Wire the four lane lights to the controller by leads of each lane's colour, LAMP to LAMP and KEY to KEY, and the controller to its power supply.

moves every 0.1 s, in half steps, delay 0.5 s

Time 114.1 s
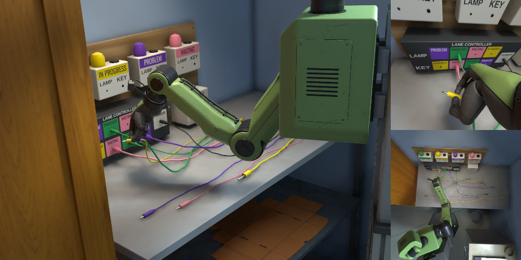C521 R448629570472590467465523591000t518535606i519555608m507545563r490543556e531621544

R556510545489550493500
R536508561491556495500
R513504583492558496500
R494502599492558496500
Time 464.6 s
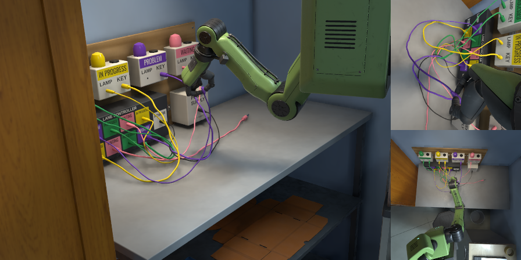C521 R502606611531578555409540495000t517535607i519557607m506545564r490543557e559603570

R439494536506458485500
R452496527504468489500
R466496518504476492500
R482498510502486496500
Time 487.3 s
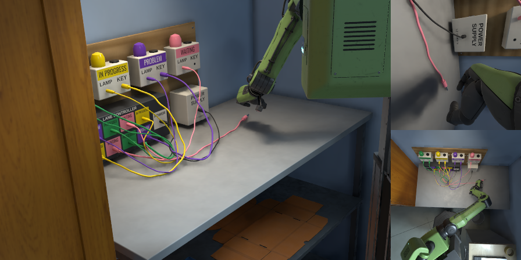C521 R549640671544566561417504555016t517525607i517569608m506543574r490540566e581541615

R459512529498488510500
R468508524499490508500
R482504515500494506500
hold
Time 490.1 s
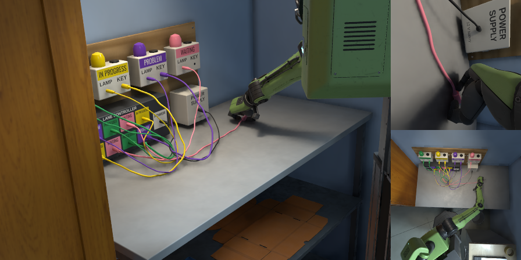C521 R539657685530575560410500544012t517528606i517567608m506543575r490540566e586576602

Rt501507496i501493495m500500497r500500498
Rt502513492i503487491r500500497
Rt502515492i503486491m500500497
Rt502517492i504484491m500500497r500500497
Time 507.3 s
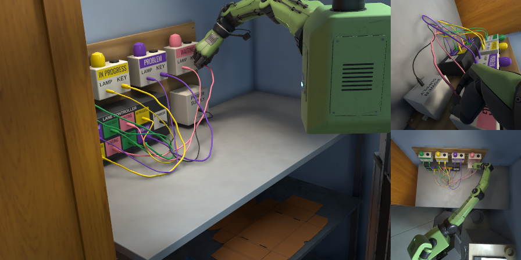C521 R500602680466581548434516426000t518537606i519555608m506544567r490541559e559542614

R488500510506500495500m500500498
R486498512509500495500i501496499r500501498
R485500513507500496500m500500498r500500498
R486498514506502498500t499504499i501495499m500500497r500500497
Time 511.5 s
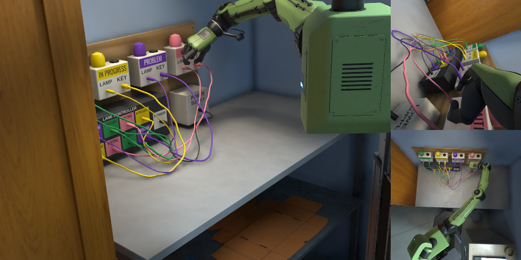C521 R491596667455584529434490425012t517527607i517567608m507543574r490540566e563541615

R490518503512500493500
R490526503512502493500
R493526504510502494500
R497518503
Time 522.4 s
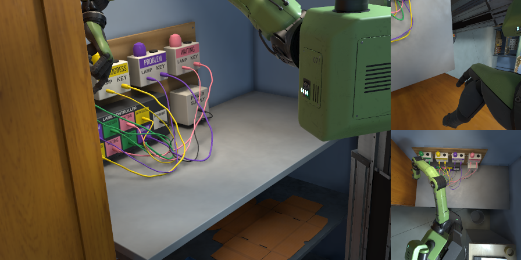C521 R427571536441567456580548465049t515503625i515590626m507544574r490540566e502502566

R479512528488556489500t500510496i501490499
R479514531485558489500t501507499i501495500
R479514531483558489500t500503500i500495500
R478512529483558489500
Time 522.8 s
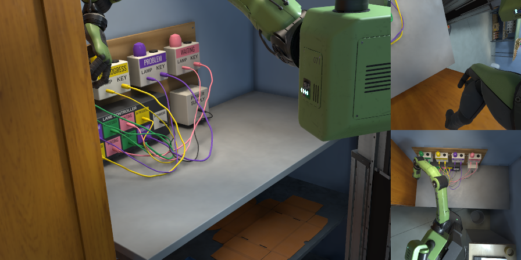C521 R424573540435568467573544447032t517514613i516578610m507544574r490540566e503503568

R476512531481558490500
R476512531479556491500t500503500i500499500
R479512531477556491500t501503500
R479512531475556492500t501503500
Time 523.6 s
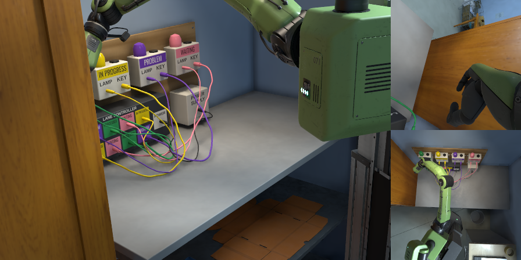C521 R415578554436577506510516402015t516524607i517567607m507544574r490540566e507510578

R479524528482546497500t500499501i499504501m500500502r500500501
R478536526495536497500
R478548526506526495500
R480552520515518496500
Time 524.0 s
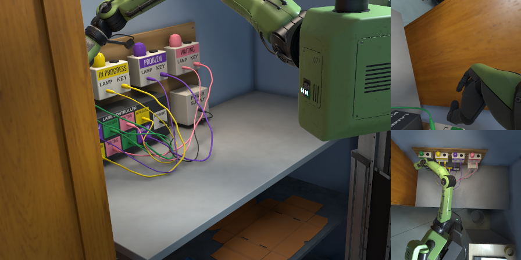C521 R411581561445582515471497404011t517527605i518563606m507544573r490540565e508513581

R483548514516512494500
R491530508510506497500
R497510503
hold
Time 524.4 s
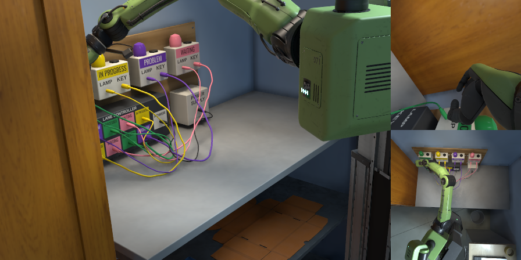C521 R407588567453586523443491418012t517528606i517566607m507544574r490540566e507516582

hold
Rt500503500i500497500
Rt501505499i501496499m500500499
Rt500502500i500498500m499500500
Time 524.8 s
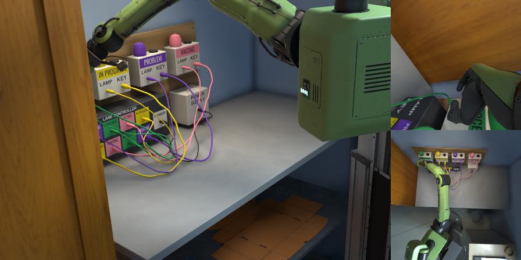C521 R404596571458585533437499423013t517527606i517567607m507544575r490540566e500517576

Rt501505498i501495498m500500499r500500499
R500502500t500499501i500500501m500500501r500500501
R495512504504502499500t500503499i500495499m500500499r500500499
R489522509507504496500t500498501i500502501m500500501r500500501
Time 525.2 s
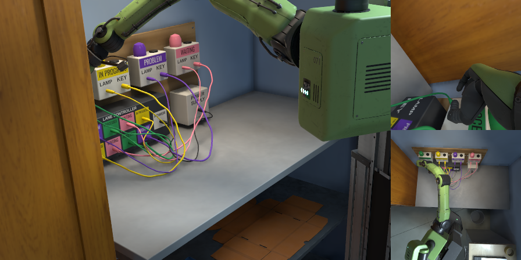C521 R404596571458584533437499423011t517528606i517566607m507544575r490540566e500517576

R491526508506506495500i500502501
R494522505505506496500m500500501
R498514501503504500500
hold
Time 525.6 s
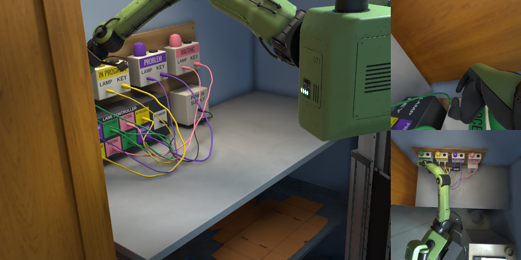C521 R404596571458584534436499423006t518532606i518562607m506543574r490540566e500517576

hold
hold
Rt500504500i500496500
R500500500t500505500i500495500
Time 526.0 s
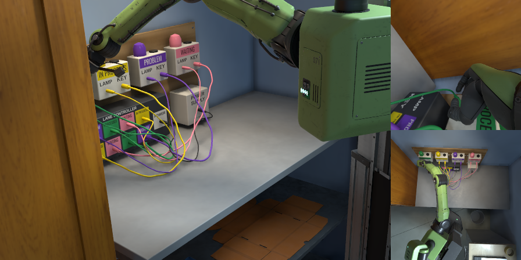C521 R402601573462584539433504425008t518531606i518564608m506543575r490540566e496519573

Ri500495500
Ri501495500
Ri501495500
Rt500501500i501495500
Rt499502500i500495499
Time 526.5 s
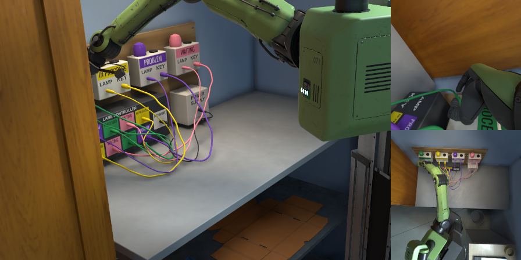C521 R403601572462584539433504426007t518531606i518564608m506543575r490540566e496519573

Rt500503500i500499499
Rt500499500i500499499
Rt501506497i502492496m500500498r500500498
Rt502512492i503486491m500500497r500500497
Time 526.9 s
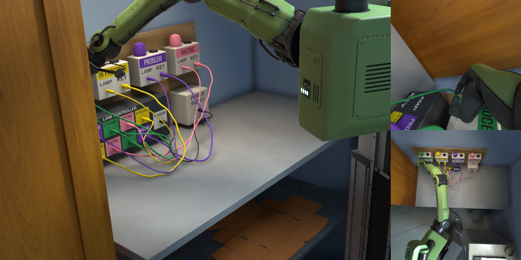C521 R403601573462584539433504426000t518536606i519557608m506543575r490540566e496519573

Rt502518489i503482488
Rm500500497r500500497
Rt502514492i503486491m500500497r500500497
Rt501509495i502490494m500500497
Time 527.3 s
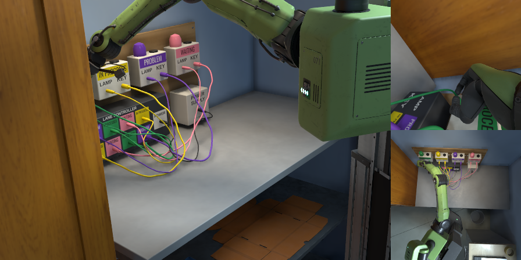C521 R403602572462584539433504426000t517537607i519555608m506543575r490540566e496519573

Rt501508496i501491495m500500497r500500497
Rm500500497
Rm500500497r500501497
Rm500500497r500501497
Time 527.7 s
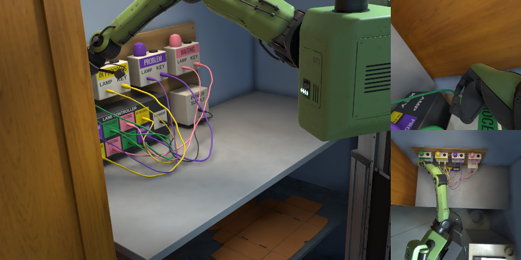C521 R403602572462584539433504426000t518538606i520553608m506543571r490540563e496519573

R498498501502500499500m500500497
R495498504r500501498
R492498506503500497500m500501498
R489498509t500510494i497491494r500501499
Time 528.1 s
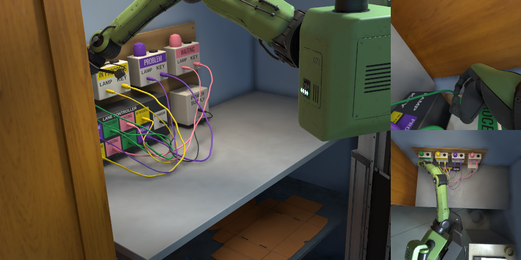C521 R403602573462584539433504426000t519537606i522552608m506544568r490540560e496519573

R488498510503500497500t500512493i497489493
R486498512t500514492i498488492r500501500
R487498513t501516491i501485490
R487496513501502502500t501518490i502484489
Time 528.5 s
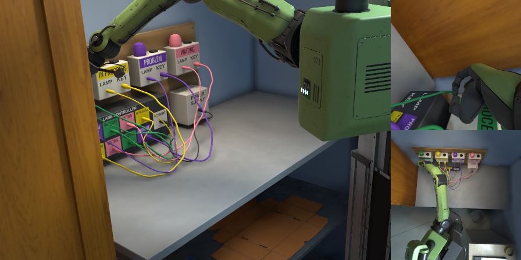C521 R402601573462584540433505426000t519537606i524552608m506544564r490542557e496519572

Ri503483488
Rt501518490
R489494515
hold
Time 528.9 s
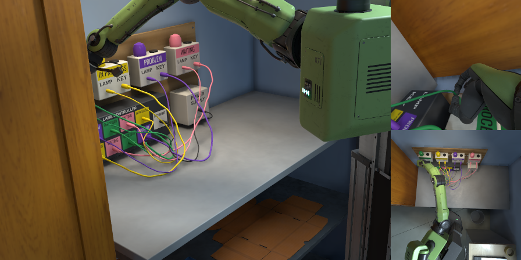C521 R402602573464584541434508425000t519537606i521552607m506545563r490543556e494520570

R487492516
R484490518501502502500
hold
hold
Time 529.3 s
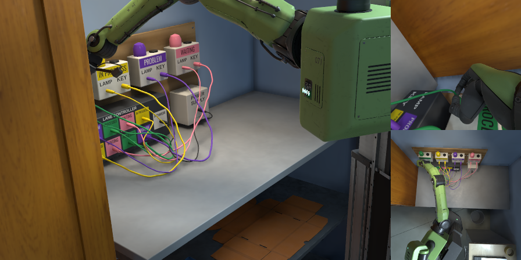C521 R402602573464584541434508425000t519537605i519552607m506545563r490543556e494520570

R493492511498502504500i503484489
R501494504495502507500t501511494i502491493m500500502r500499502
R503496503t499500500i499504499m500500506r500499505
R503494500497500503500t499491502i498514500m500497509r500497509
R508478488495496504500t499489503i498515501m500499505
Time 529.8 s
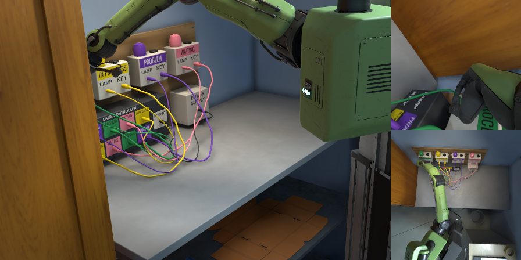C521 R402602573465584541434509425000t519537605i519552607m506545563r490543556e493520569

R515466472490492506500t499488503i498512501m500500502r500499505
R522458458487490506500t499495500i499504500m500501504r500500502
R524458454487488506500t500499499
R522464455488488505500i500499500
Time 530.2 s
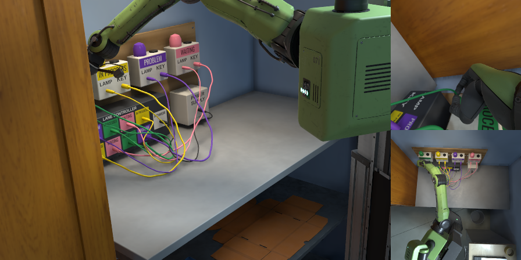C521 R402602573463584540433505426000t518538605i519555607m506544566r490542559e495519572

R518472462490492503500
R509484479494496502500
R503494495
hold
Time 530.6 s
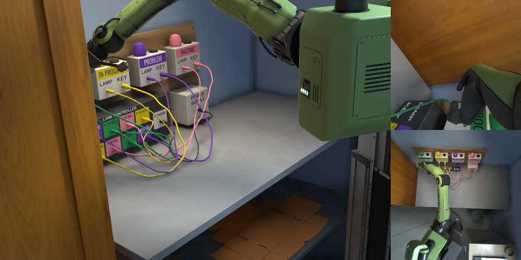C521 R405596568458585533437498422014t517526608i517568608m506543571r490540565e500516576

hold
R508498501488502492500t499495500i499504500
R517494504476504484500t498487502i498513502
R523492509469506476500t497483510i498520514
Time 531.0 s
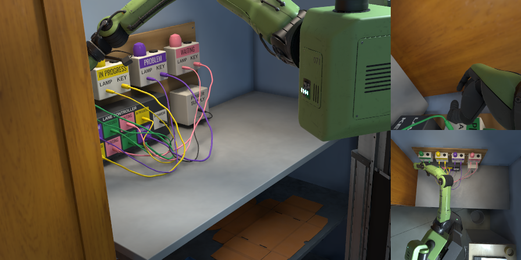C521 R408590560453585524442491419013t517527606i517567608m506543574r490540566e505514579

R527492511467508470500t499482517i499516517
R532492510465510464500t501488515i500509513
R536490509464514460500t502493508i500504505
R540488511463516456500t500497502
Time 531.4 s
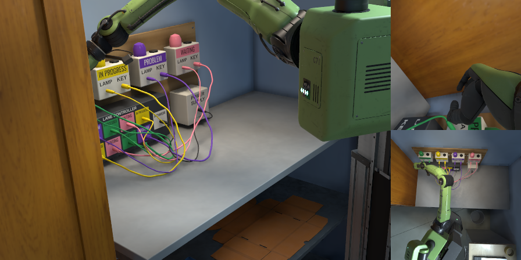C521 R409590560457588519441489420016t517525606i517569608m506543575r490540566e505514579

R542486512466518453500t500499500
R543488511469520453500t498499500
R543488511470520452500
R544488512473522449500
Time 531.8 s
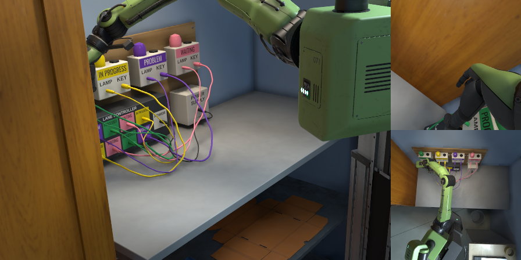C521 R416588561479598498433484428046t516505623i515589625m506543575r490540566e507516582

R544488512476522450500
R543488511478522448500
R543488511479522450500
R542488509481522453500
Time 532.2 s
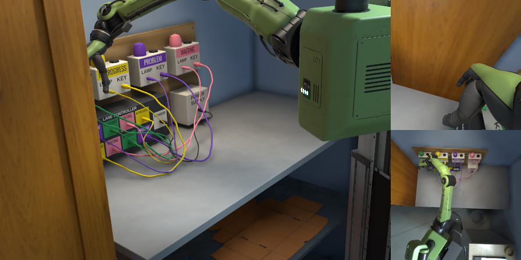C521 R425586562507597477421491439048t516503624i515591626m506543575r490540566e507519583

R539490509483520454500
R535490507487516456500
R531492506489514462500
R525492505493512470500
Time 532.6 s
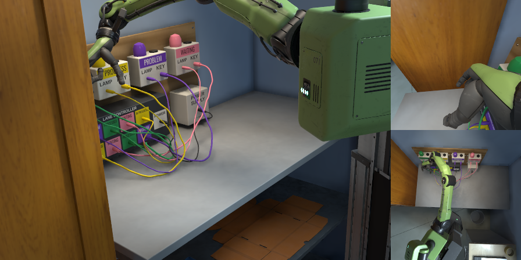C521 R436583565538581454412515454049t515503624i515591626m506543575r490540566e506521584

R519494505494508477500
R513496503497504487500
hold
hold
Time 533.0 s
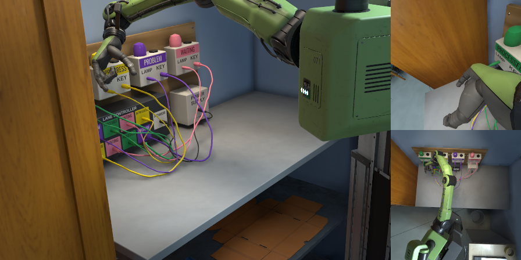C521 R445580566553559440415539464049t515503624i515591626m506543575r490540566e506524585

hold
B500500497
B500500486
R500500500 B500500471
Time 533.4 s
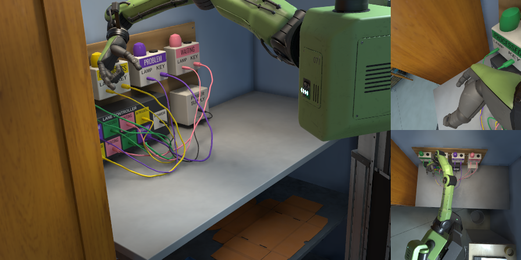C521 R448578567558549435420549466049t515503624i515591626m506543575r490540566e506525586

R503500503 B500500455
B500500444
R503500503 B500500434
R501500502 B500500429
B500500426
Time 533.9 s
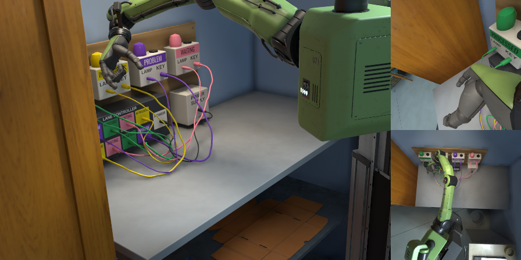C521 R450578570556549434419549468049t515503624i515591626m506543575r490540566e507525587

B500500428
B500500432
B500500440
B500500450
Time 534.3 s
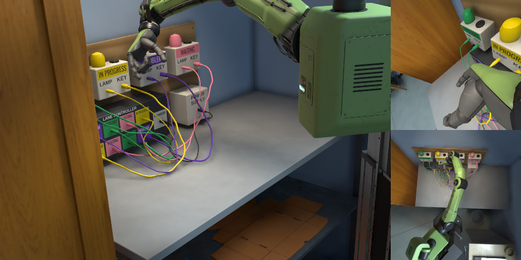C521 R467578592544549425415549482049t515503624i515591626m506543575r490540566e524525598

B500500464
R497500497 B500500479
hold
R496498495
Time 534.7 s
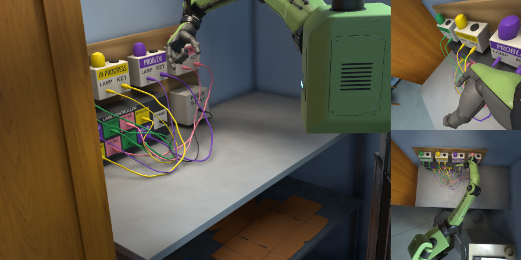C521 R488578613529549418413549498049t515503624i515591626m506543575r490540566e549526609

hold
R499500498
hold
hold
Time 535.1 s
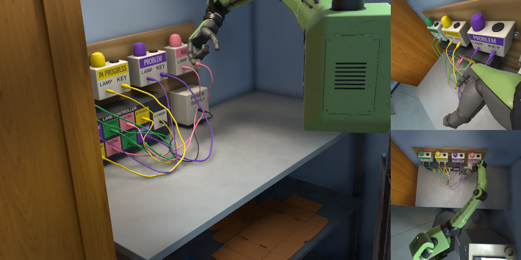C521 R504579623519549415413549509049t515503624i515591626m506543575r490540566e563525612

hold
hold
hold
hold
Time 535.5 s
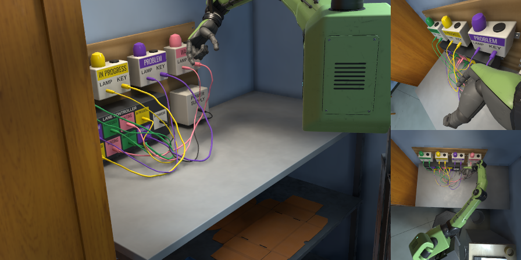C521 R503578623520549415413549509049t515503624i515591626m506543575r490540566e563525612

hold
hold
hold
hold
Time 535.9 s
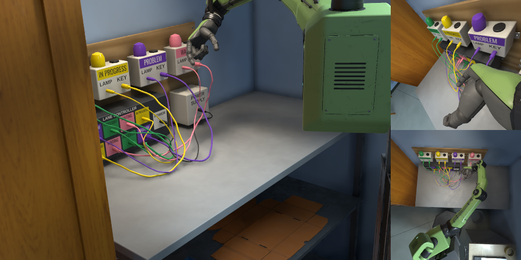C521 R503578623520549415413549509049t515503624i515591626m506543575r490540566e563525612

hold
hold
hold
